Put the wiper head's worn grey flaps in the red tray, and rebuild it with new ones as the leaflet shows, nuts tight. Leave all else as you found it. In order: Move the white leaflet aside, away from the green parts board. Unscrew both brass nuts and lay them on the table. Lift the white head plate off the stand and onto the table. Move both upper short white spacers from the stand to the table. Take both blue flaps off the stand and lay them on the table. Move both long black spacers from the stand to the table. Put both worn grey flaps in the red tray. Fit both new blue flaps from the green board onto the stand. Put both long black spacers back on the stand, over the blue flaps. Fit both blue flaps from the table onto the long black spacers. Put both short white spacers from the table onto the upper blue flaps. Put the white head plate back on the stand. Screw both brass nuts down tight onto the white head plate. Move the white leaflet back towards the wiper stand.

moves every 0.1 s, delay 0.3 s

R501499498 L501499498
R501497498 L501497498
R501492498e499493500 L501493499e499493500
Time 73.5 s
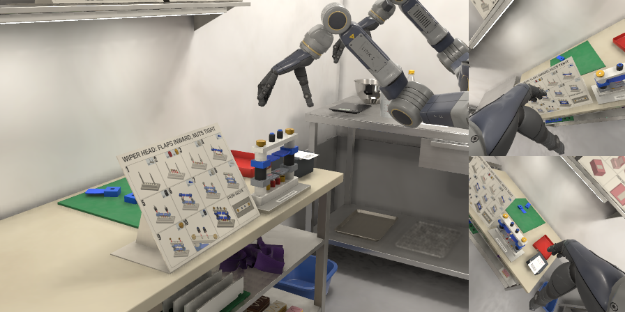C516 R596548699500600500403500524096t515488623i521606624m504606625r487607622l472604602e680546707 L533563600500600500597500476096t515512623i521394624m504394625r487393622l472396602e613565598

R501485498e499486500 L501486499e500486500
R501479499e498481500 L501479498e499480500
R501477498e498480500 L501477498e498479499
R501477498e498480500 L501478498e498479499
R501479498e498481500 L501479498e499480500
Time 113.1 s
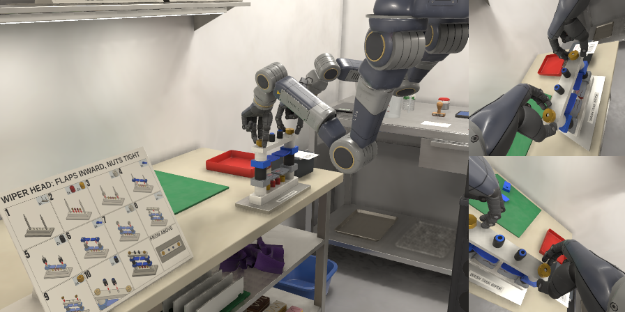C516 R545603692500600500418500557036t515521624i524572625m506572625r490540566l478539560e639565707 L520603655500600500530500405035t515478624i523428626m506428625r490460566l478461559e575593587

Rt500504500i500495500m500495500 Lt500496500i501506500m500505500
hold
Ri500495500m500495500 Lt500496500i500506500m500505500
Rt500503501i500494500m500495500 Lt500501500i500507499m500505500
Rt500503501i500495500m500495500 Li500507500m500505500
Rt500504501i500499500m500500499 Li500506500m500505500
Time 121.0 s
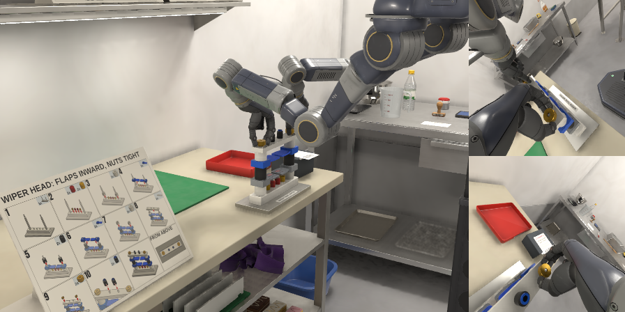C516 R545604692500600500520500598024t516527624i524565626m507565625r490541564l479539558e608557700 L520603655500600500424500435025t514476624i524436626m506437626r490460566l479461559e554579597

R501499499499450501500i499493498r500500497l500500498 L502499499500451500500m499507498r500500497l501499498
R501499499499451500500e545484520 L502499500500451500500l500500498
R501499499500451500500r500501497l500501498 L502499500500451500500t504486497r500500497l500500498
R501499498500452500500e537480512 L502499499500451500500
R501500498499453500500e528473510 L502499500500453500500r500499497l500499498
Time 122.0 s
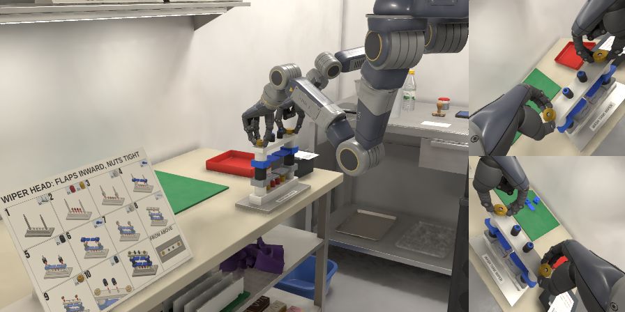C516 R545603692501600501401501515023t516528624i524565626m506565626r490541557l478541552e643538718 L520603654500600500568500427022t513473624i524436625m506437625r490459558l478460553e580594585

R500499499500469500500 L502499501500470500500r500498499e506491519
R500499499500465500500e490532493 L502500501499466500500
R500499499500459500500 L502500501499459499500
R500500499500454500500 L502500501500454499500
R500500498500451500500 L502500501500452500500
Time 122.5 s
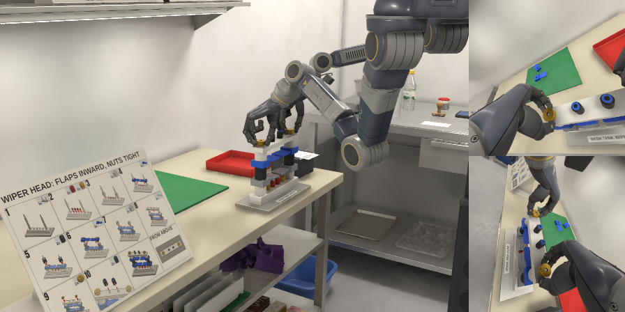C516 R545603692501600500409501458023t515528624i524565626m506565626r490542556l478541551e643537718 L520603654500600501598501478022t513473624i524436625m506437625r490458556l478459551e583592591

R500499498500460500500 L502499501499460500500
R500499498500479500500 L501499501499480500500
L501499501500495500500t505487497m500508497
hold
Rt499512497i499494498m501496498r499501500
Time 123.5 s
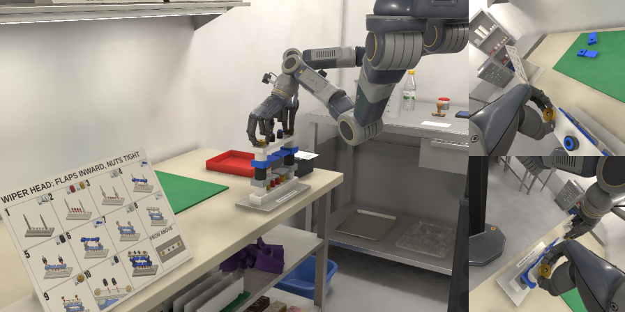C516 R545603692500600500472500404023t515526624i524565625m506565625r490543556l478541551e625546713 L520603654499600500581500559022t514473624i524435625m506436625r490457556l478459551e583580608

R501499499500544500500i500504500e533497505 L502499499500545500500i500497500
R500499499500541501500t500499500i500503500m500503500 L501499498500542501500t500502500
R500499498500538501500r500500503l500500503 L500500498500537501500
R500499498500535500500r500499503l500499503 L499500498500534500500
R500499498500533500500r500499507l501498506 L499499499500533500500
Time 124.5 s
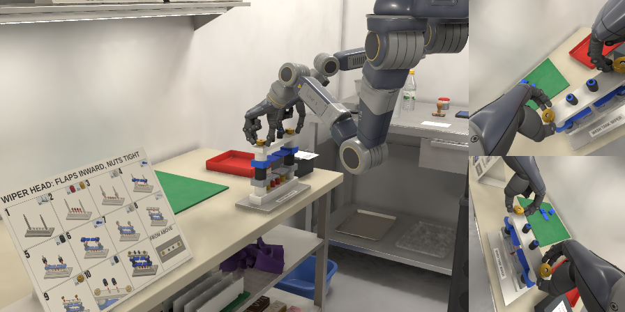C516 R545604692500600500400500501033t516523625i524571626m506570626r490540562l478540556e645541717 L520603655500600500578500437031t513477624i524431625m505431626r490457556l478459551e581594586

R499499499500550500500l501500501 L500500499500549500500
R500500499500550499500r500500501e452516482 L500500499500549500500l501500502
R501501499501550499500 L500499498500550500500r500500502
R501500499501550499500l500499501e453511476 L501499499500550500500r500499501l500500502
R502500498500550499500 L501499499500549500500r500499501l500500502
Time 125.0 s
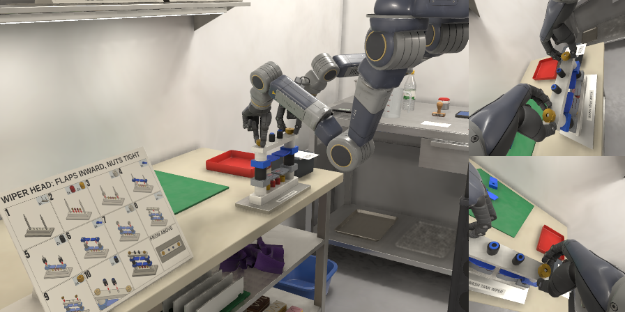C516 R545603692499600499433500574033t515523625i524571626m506570626r490540565l478540558e632554712 L520603655499600500507500400032t514477624i524430625m506430625r490461563l478461557e572591589

R502500498500544498500e463498480 L501499498500543500500r500499501
R502500498500525498500 L501499498500524499500
L501499499500507500500
hold
hold
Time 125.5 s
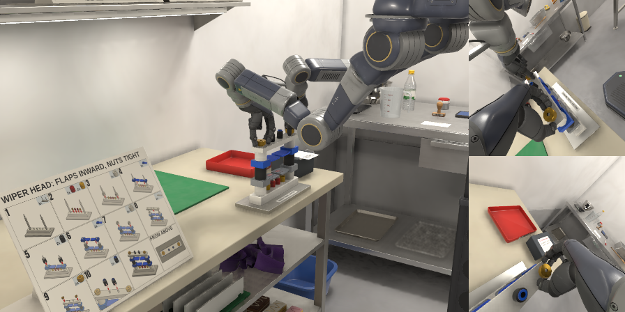C516 R545603692499600500511500599033t515523625i524571626m506570626r490540566l479539560e609558700 L520603655499600500430500428032t515477624i524430625m506430625r490460565l479461559e554579597

hold
Rt500502500i500498500m501498500e498495502 Lt500499500i500501500m500501500
R500500499t500506500i500494500m501494500 Lt500495500i500505500m500504500
hold
R501499499500499500500t500505500i500494500m500494500e499496501 L502499499500499500500i500505500m500504500
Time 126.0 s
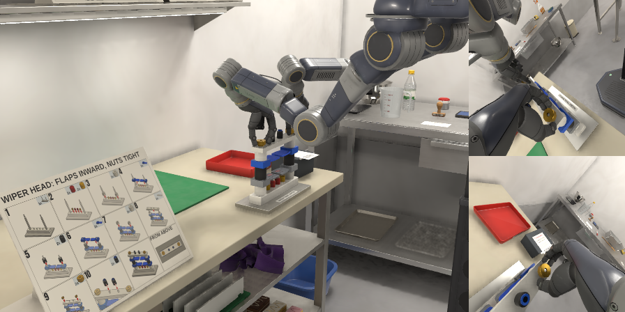C516 R545603692500600500524500597033t515523625i524571626m506570626r490540566l478539560e608558700 L520603654499600500421500438032t515477624i524430625m506430625r490460566l479461559e553578597

Rt500501499i500499499m500498499 L502499499t500501500i500505500m500504500
R501499499500498500500t501507498i499497499m499496498r500500499l500500499 L502499499500498500500i500499500m500504500
R501499498500495500500t501513497i499495498m499494497r500500497l501500497 L501499499500495500500i500499500m500504501
R501499498500490500500t501516496i499492498m499492497 L500500499500489500500t501497500i500502500m500499500
R501499499500474501500r500500497l501501497 L501500499500474500500t501492499i500505499m500501499r500500499l500500499
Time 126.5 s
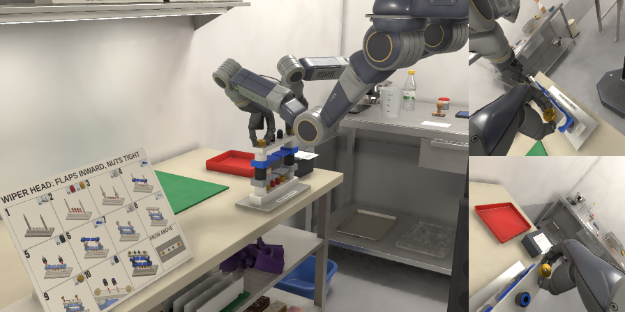C516 R545603692500600500523500597025t515526625i524566626m507566626r490540566l478539560e607555701 L520603654500600500422500437025t514475625i524435626m506435625r490460566l479461559e553578597

R501499500500458501500r500500497l501501497e531488523 L502500498500459500500i499506499m500502498r500500497l501500497
R502498499500452500500 L502499498501452500500t502491498m500503499
R501499500500451500500r500500497l500500498e541484522 L501499499501451500500t502491498i499505499m500504499r500500497e534520486
R501499500500451500500t499514496r500500497l500500498 L501499500500451500500t503489497i499506498m500505498r500500497l500500498
R501499499500451500500e543481516 L501499500500451500500t503488497i499507498m500506498l500500498
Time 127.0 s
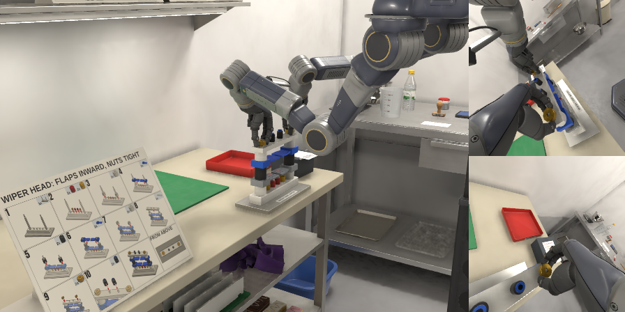C516 R545603692500600500484500599022t516528624i524564625m505565625r490540562l479540556e616553707 L520604654500600500452500412023t514474624i524436626m506436625r490460565l479461558e561585594

R501499499499451500500t498514496r500501497l500501498 L501499499500452500500t503487497r500500497l500500498
R501499499499453500500e532476510 L501499499500453500500t504486497i499507498m499506498r500500497l501499498
R501499499499459501500 L502499500500459500500l501499498
R501499499499465501500 L502499500500465500500r499499497l500499498
R500499500499468501500m501492497r499501499l500501499 L501499500500467500500
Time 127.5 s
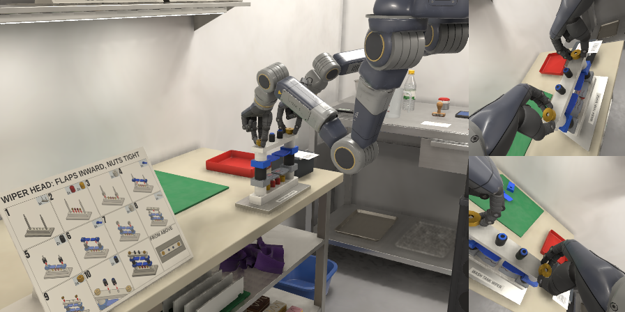C516 R545603691501600500411501546022t516528624i524565625m505565625r490540558l479540553e638543716 L520603654500600500542500409022t513473624i524436626m507436625r491460561l479461555e577593586

R500499500500469500500 L501499500500468500500
R500499500500469500500 L502499500499469500500r500499499l500499499
R499499499499469500500r500502499 L502499500499470500500
R499499499499465500500e488534492 L502499501499465500500
R500499499499458500500 L502499501500458499500i498508498r500498499
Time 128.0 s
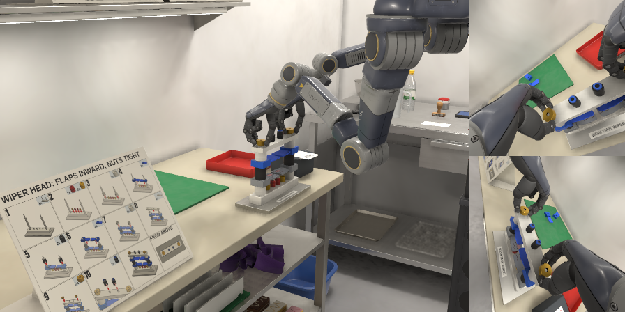C516 R545603692501600501402501479022t515528624i524565625m506565625r490542556l478541551e643535718 L520603654500600501590501457022t514473624i524436626m506436625r490459557l479460552e583593587

R500499499499453500500 L501499501500454499500
R500499499499451500500 L501499501499452499500
R500499499499462500500 L502499500499462500500
R500498498499481499500 L502499500499482500500
R500498498500495499500
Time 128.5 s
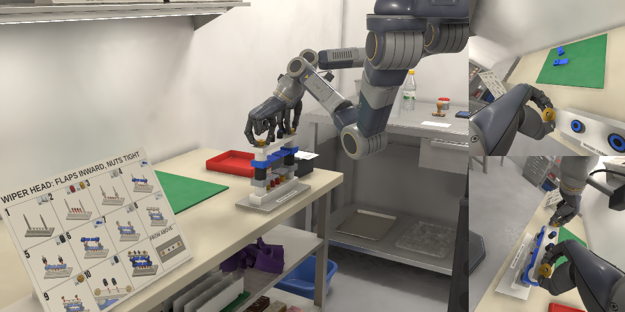C516 R545603692500600501441501419022t516528624i524565625m507565625r490543556l478542551e634546715 L520603654500600501596500528022t514473624i524436626m506436625r490457556l478459551e584586600

L502499500500500499500
Rt498512497i498494499m500494498
R500499498500503500500t499506499i499497499m500497499 L501499501500503499500t502494499i499505499m500504499
R500499498500507500500t500501500i501500500m500499500e505498502 L501499501500508499500t499500500i500501500m500501500
R500499499500519500500t500499500i500502500m500502500 L501499500500520500500t500502500i500499500m500499500
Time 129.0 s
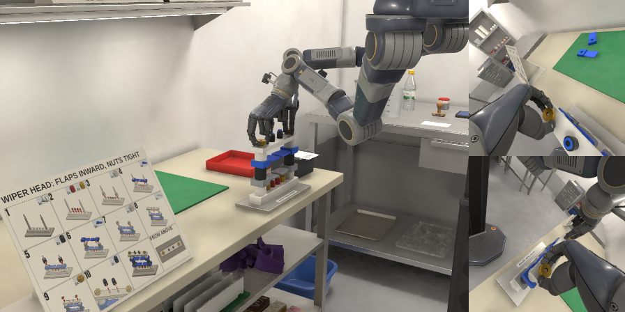C516 R545603692500600500473500404022t516528624i524565625m507565625r490543556l478542551e625546713 L520603654499600501580500559022t514472624i524436626m506436625r490457556l478459551e583580608

R500499499500536500500t500498500i500503500m500503500 L501500500500536500500t500503500i500497500m500497500e506519477
R501500499500545500500t501497500i499504500m500504500 L501500500499545500500t500503500i500496500m500496500
R502499498500545500500i500503500m500503500e533493506 L502499499499546500500t500504500i500496500m500496500
R501498498500542500500 L501499498500543500500t500502500
R500499497500538500500m500502500r500499501l500500501 L500500498501538500500i500497500r500501501l500501501
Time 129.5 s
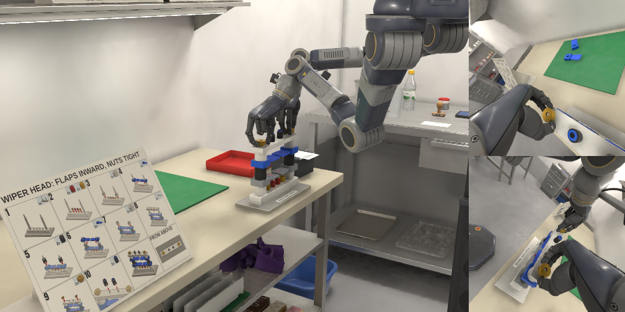C516 R545603692500600500445500417027t515525625i524567625m507567626r490543556l478542551e633547715 L520603654500600501595500532026t514475624i524434626m505433626r490457556l478459551e584585602

R499500497500536500500t499500500m500501500r500498504l500499504e508494502 L500500498500535500500t501499500r500501504
R500500498500535500500l500499503 L499500498500534500500i500499499m501500499l501502505
R500499499500535500500r500498506l501498505 L500500498500534500500r500503504l501501505
R500499499501535500500i499500500r500499504l500500503 L501499498500535500500r500501505l500501503
R500499499501539500500r500500504l500500503 L500500498500539500500r500501505l500500502
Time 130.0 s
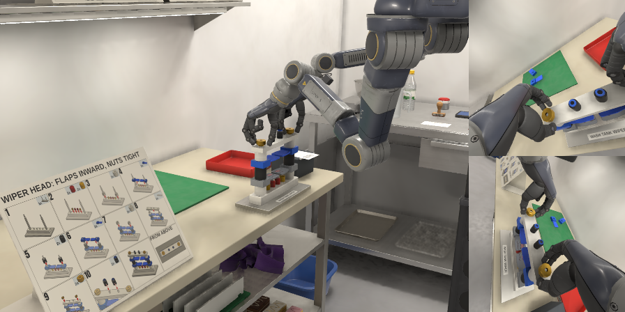C516 R545603692501600500402501479032t516523625i524570626m507571626r490542557l478541552e645542717 L521603655500600500590500456033t514478624i524429626m505430626r490458557l478459552e583593588

R500499499500545500500r500501503l500500502 L500500498501544500500t501500500l500500502
R499499499500549500500r500500502e463521488 L500500498501548500500
R499500499501550500500r500500502 L500499499500549500500r500500502l500500502
R500500499501550499500l501500501e452515482 L500499499500550500500
R501500499501550499500r500499501 L500499499500550500500
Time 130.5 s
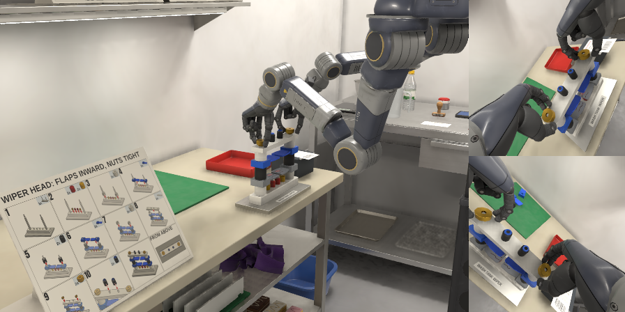C516 R545603692500600499413501549032t515523625i523570626m507571626r490541564l478540557e639550715 L521603655500600500538500407032t514477624i524429625m506430625r490460564l478461557e576593586

R502500499501550499500e454511475 L501499499500549500500e467475519
R502501498500550498500l500499501e458506474 L501499498500549500500
R502500498500539498500e467496483 L501499498500538500500
R502500498500519499500 L501499498500518500500
R502499499
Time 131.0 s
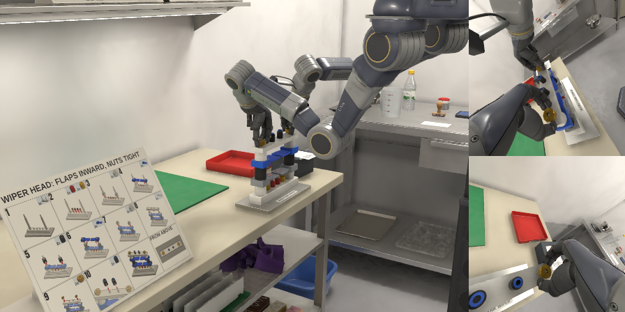C516 R545603692499600500489500599032t515523625i523570626m507571626r490540566l479540559e616558704 L520603655500600500447500415032t515477624i524429625m506430625r490460566l478461559e560584595

hold
hold
hold
hold
hold
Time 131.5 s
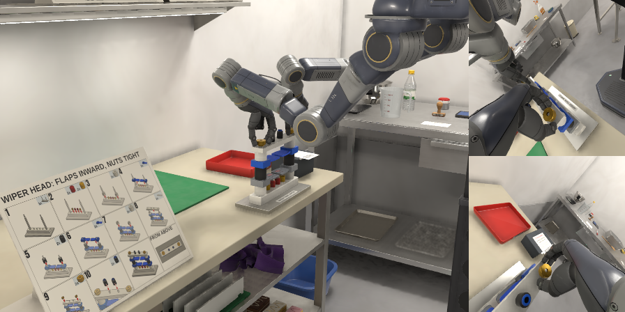C516 R545603692500600500525500597032t515523625i523570626m507571626r490540566l478539560e607557700 L520603654500600500421500438032t515477624i524429625m506430625r490460566l478461559e553578598

hold
L501499499
hold
hold
Rt500505500i500495500m500495500e499494502 Lt500496500i500503500m500503500
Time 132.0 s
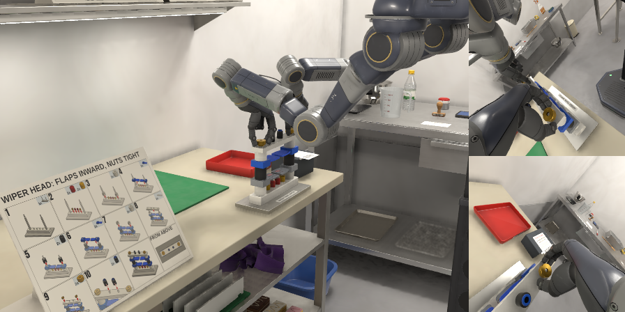C516 R545603692500600500524500597032t515523625i523570626m507571626r490540566l478539560e607557700 L520603654500600500422500438032t515477624i524429625m506430625r490460566l478461559e553578598

Rt500506500m500494500 Lt500495500i500504500m500504500
R501499500500499500500t500506500i500494500m500494500 Lt500495500i500504500m500504500
Rt500501500 Lt500501500i500504500m500504500
R501500499500499500500t500507498i500497499m500497498 L501499499500499500500i500504500m500504500
R501500499500498500500t501512496i499496498m499495497r500500497l501501498 L501499500500498500500i500502500m500504500
R501499499500495500500t501517495i499494498m499493497 L501500499500495500500t500495499m500501500r500500499
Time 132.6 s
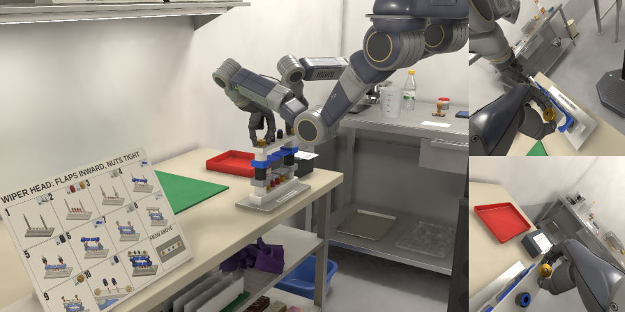C516 R545603692500600500524500597025t515526625i524566626m507566626r490540566l478539560e607556701 L520603654500600500422500438026t515474625i524433625m506433625r490460566l478461559e553578598

R501499499500490500500r500500497l501501497e505495506 L501500498500489500500t501489498i499503499m500502499r500500498l501500499
R501499499500474500500t501515496r500500497 L501499499500474500500t501485497i499505499m500504498r500500497l501500497
R501499500500459500500r500500497l500500498e530488522 L502499500500459500500t502487497i499505498m500506497r500500497
R502499500500452501500r500500497l500500498 L502499500501452500500t502487497i499507498m499507497r500500497
R502499500500451501500r500500497l500500498e543484523 L502499500501451500500t502486496i499507498r500500497l501499498
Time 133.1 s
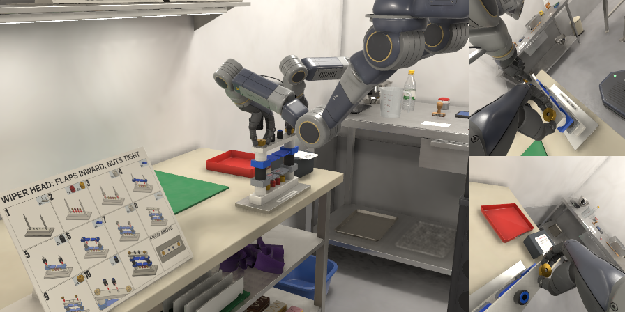C516 R545603692500600500515500599022t515528624i523565625m506565625r490540563l479540557e609555702 L520603654500600500428500431024t515474624i524435625m506435625r490460566l478461559e555580597

R501499500500451500500 L502499500500451500500r500500497l501499498
R501499500500451500500t499514496i499494498r500501497l500501498e543483515 L501499500500451500500r500500497l500500498
R501499500499451500500 L501499500500451500500t504486496r500500497l500500498
R501499500499453500500e529476509 L501499500500453500500
R501499500499459501500t498514496i499493498r500501499l500501498 L501499500500459501500r499499498l500499498
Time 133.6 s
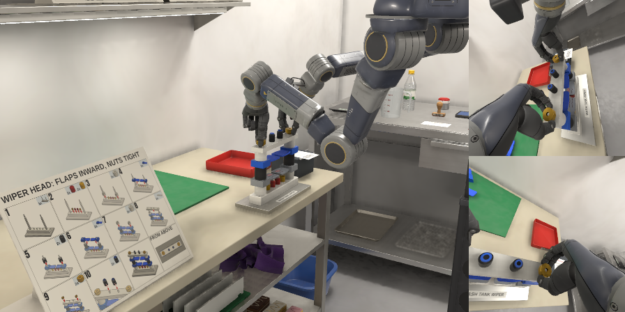C516 R545603692501600500434500575022t517528624i524565625m505565625r490540559l479540554e629548714 L520603654500600500506500400022t514473624i524435625m506436625r491460561l479460555e571591589

R501499500499465501500 L502499500500465501500
R500499500499468501500 L502499500500468500500
R500499500500469500500r499501499 L501499501500469500500r500499499l500499499e508494514
R500499500500469500500 L501499501500469500500
R499499500499469500500 L502499501499469500500
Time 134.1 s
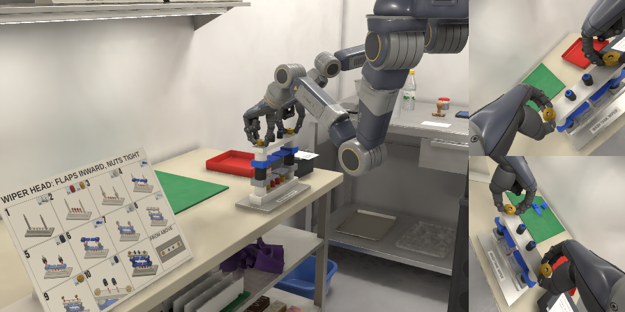C516 R545603692501600500400501502022t516529624i524565625m505566625r490541557l478542551e643536718 L520603654500600501577501437022t515473624i524435625m506436625r490459558l479459552e581594585

R499499500499465500500e488534492 L501499501499465500500i499507498r500499499
R500499500499458500500 L501499501500458500500
R500499500499453500500t498513496r500501500 L501499501500454499500
R499499499500451500500 L501499501499452499500
R499499499499462500500 L501499500499462500500
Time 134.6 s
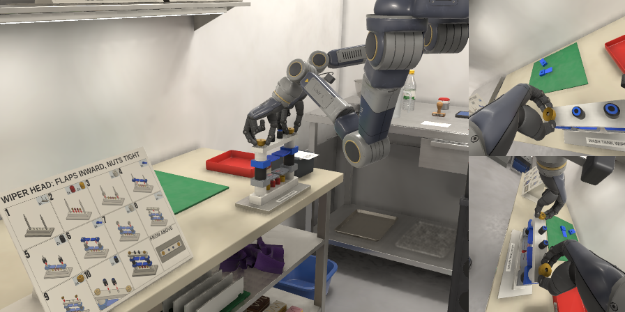C516 R545603692500600501417501444022t516529624i524565625m506565625r490542556l478542551e641542717 L520603654500600501600500493022t515473624i524435625m506436625r490458557l478458551e584590594

R499498499499481499500 L501499500499482500500
R500498498
hold
L501499500500500500500
hold
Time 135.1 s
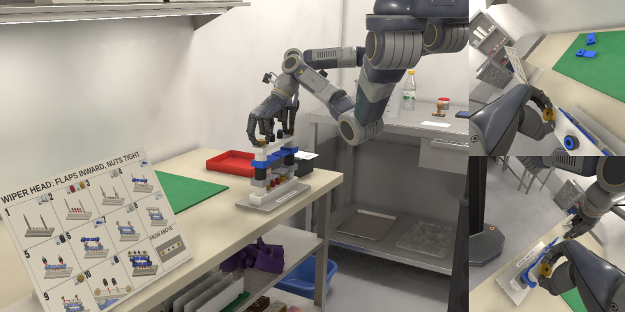C516 R545603692500600500473500404022t516529624i524565625m506566625r490543556l478542551e625546713 L520603654499600500581500559022t514473624i524435625m505436625r490458556l478458551e583580608

Rt497513496m501493497
R500499499500503500500t498507499i499496499m501496499 L501499500500503499500t502493499i499504499m500504499
R500499499500508500500t501500500i500501500m499500500e506497503 L501499500500508499500t500501500i500501500m500501500
R500499499501519500500t501499500i500502500m499501500 L501499500500520500500t500502500i500499500m500498500
R500499499501535500500t501498500i500503500m499503500 L501500500500536500500t500503500i500497500m500497500
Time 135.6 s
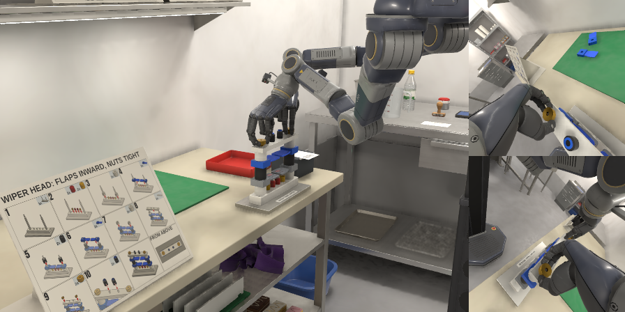C516 R545603692500600500473500404022t515529624i524565625m506566625r490543556l478542551e624546713 L520603654499600500580501560022t514472624i524435625m505436625r490458556l478458551e583580608

R501499499500545500500t500497500i500503500m500504500e538502506 L501500500500545500500m500497500
R501499498500545501500i500502500m500503500 L501499499500545500500
R501499498500542501500e524488505 L501499498500542500500i500499500
R500499497500539500500m500501500e515487504 L500499497500539500500
R500499498500536500500r500499504l500500503 L499500498500536501500
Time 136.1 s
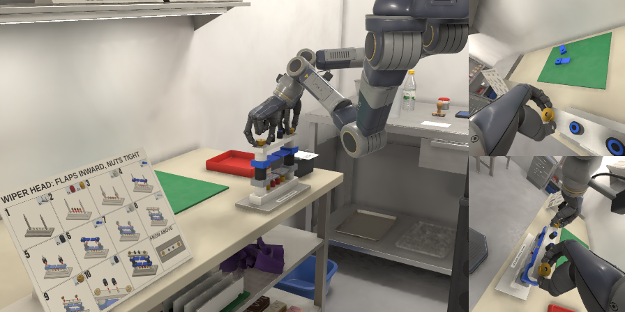C516 R545603692501600500431501428028t515526624i524569625m505569626r490543556l478542551e637546716 L520603655500600501599500515028t514476624i524432625m505432625r490458556l478458551e584588598

R500500498500534500500m501500500l501498505 L499500499500534501500
R500500499500535500500t500499500r500498507l500499503 L500500499500534500500i500499500m500499500r500500503l500501501
R500499498500536500500l501498505 L501499498500535500500r500501504
R500499498500539500500r500501503 L501500497500538500500l500501501
R500499499500544500500r500500502 L500500498500544500500m501499500r500500503l501502503e484495507
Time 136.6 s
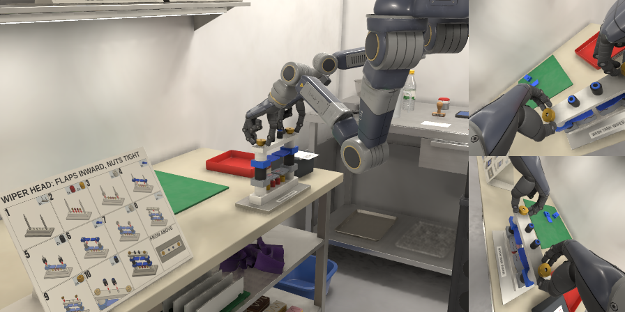C516 R545603692501600500400501492031t515524624i524570625m505571626r490542559l478541554e645541717 L520603655499600500583501445030t515476624i524431625m505432625r490458556l478458551e582593587

R500500499501549500500r500500502l500500502 L499500498500548500500r500500503l501501505
R499500499501550500500 L500500499500549499500r500499503l500500504
R500500499501550499500e452516481 L500499499500550499500r500500502l500500503
R501500499500550499500 L500499499501550500500i500499500r500500502
R501500499500550499500e454511475 L501499498501550500500l500500502
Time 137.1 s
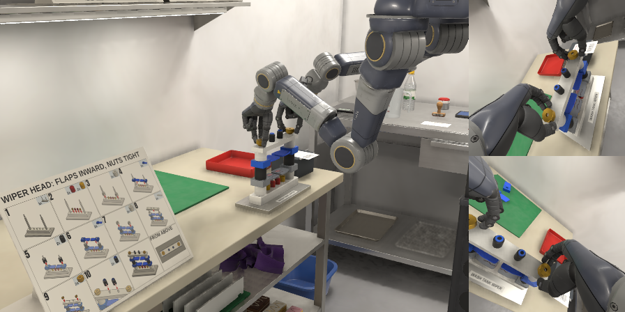C516 R545603692500600499424500565032t515523624i524570625m506570626r490541565l479539559e635551713 L520603654499600500520500402031t515476624i524430625m506430625r490458561l479461555e574592588

R502500498500550498500e456506475 L502499498500549500500r500501501
R502500498500539498500e467496483 L501498498500538500500r500501501
R502500498501519499500 L500499499500518500500l501500501
Lr500501501
hold
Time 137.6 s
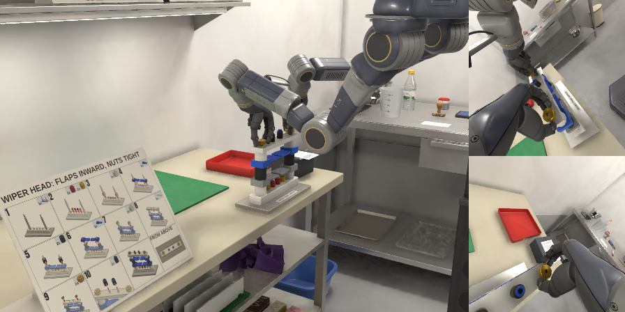C516 R545603692499600500508501600032t515523624i524570625m506570626r490541566l478539559e611558702 L520603654500600501432500427032t515477624i524430625m506430625r490459564l478460558e556581596

hold
hold
Rt500504500i500496500m500495500e498495502 Lt500496500i500504500m500504500
Rt500505500i500495500 Li500505500m500505500
Ri500495500m500494500e498492503 L501499499t500496500i500505500m500505500
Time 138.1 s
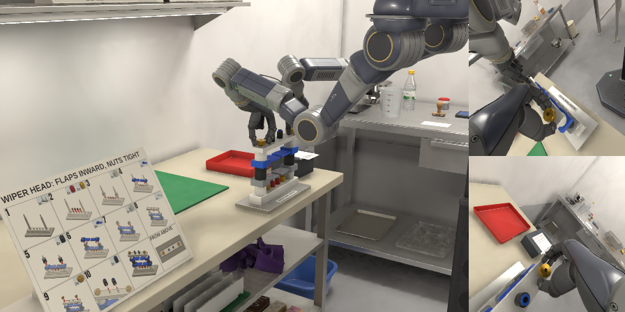C516 R545603692500600501524500597032t515523624i524570625m506570626r490541566l478539559e607557700 L520603654500600501421500438032t515477624i524429625m506430625r490460566l479461559e553578598

R502499499500499500500t500499500i500495500m500499500 Lt500501500i500505500m500505500
Rt500499500i500495500e499492503 L502499499500499500500t500499500i500501500m500501500
R501499499500498500500t500502500i499499500m500498499 L502499499500497500500t501494499i500502499m500502499
R500499499500495500500t500508498i499498499m500495498l501500499e500490505 L501499498500495500500t501487497i499503499m500503498r500500497l500500497
R501499498500489500500t501511498i499498499m500494498r500500497l501500497e504488508 L501499498500490500500t502483496i499506498m500506497
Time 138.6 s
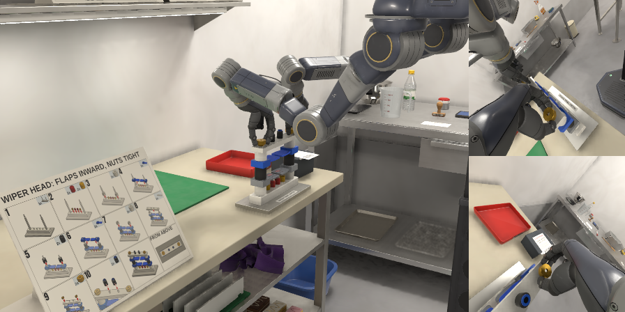C516 R545603692500600501524500597025t515526625i524565626m506566626r490541566l478539559e607555701 L520603654500600500421500438025t515475624i524434626m506435626r490460566l479461559e553578598

R501499499500474500500t500509498m500496499 L501499499500474500500t502485496r500500497
R501499499499459500500t500509498i499496499m500495499r500500497e529486521 L502499500500459500500i499507498m499507497r500500497l501500498
R502499499499452500500t500510497i499495498m500494498r500500497l501500498 L502499499500452500500r500500497l501499498
R502499499500451500500l501501498 L502499500500451500500l501499498e534520487
R501499500500451500500t499511497i499494498m500493497r500500497l500500498 L502499500500450500500m500507498r500500497l500500498
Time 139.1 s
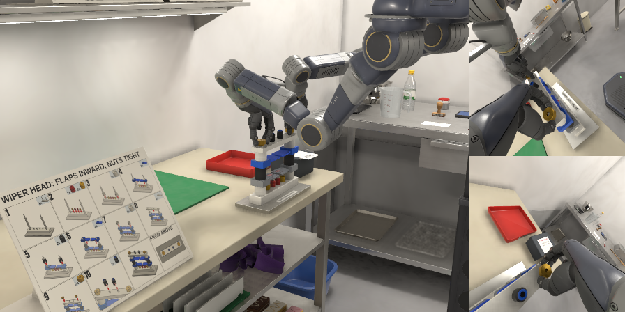C516 R545603692500600500502500600023t516527624i524564625m506565625r490541563l479539557e611549706 L520603654500600500437500422023t514473624i524435625m507435625r490460563l479460557e557582596

R501499500499451500500t498513497r500500497l500500498 L501499500500451501500
R502498499499451501500t498514497i499493499l500500498e541482511 L501499500500452501500t504485496r500499497l500500498
R502499499499453501500r500501497l500501498 L501499500500453500500
R501499500500460501500i499493498m499492497l500501498 L501499500500459500500
R501499500500466501500m499491497 L502499500500466501500r499499499l500499499
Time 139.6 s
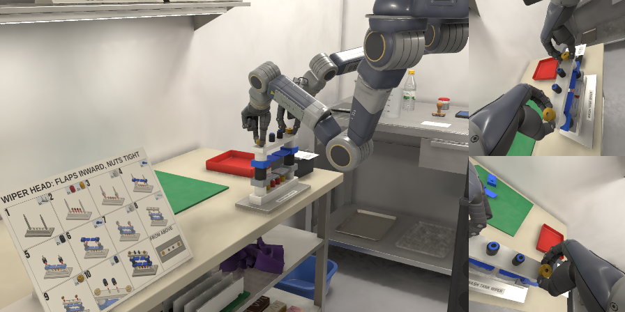C516 R545603692501600500421501561022t517527624i523564625m507565625r490540560l479540554e633542716 L520603654500600500525500403023t514473624i524436625m506435625r491460559l479460554e575592587

R501499500499470500500 L501499500500470501500
R500499501499471500500r500501499l500501499 L501499500500471500500
R500499501500471500500 L502499500500470500500r500498499l500499499
R500499501500470500500 L502499500499470500500
R500499501499467500500e493538493 L501499501499468500500e505488523
